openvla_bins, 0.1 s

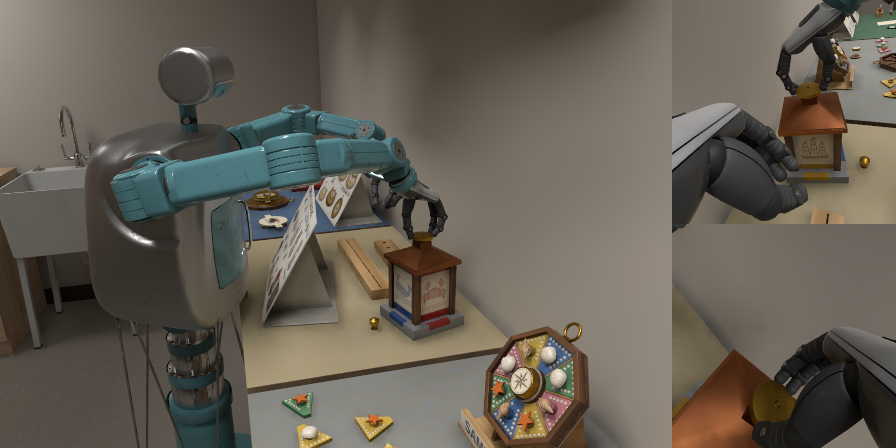R 202 18 1230, 4 95 32, 91 -17 39, 43, tips 16 18 124, 21 77 126, 4 75 125. L 122 -58 1412, -27 96 -9, -79 -16 59, 15, tips 15 -32 124, 21 -62 125, 4 -62 125. Base. Camera 648, -4 -95 -32

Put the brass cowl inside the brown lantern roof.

128 130 129 128 128 128 73 128 128 128 128 128 128 128 128 128 128 128 128 128 128 128 40 128 128 128 128 128 128 128 128 128 128 128 128
